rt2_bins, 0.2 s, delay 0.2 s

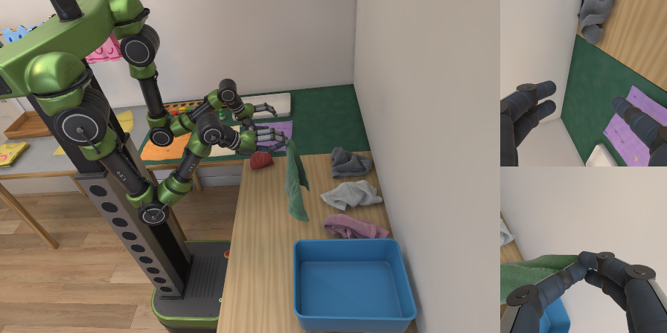R 569 -75 412, 97 14 -17, 20 -24 95, 0, tips 0 -5 142, 12 3 143, -12 7 145. L 484 294 242, 80 21 -56, -54 -14 -83, 59, tips 0 39 145, 12 -37 146, -12 -37 146. Base. Camera 651 -893 1062, -18 73 -66, 98 9 -17

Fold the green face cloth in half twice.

0 128 128 128 128 128 128 255 128 128 128 128 128 128 128 128 128 128 128 128 128 128 128 135 128 128 128 128 128 128 128 128 128 128 128 128
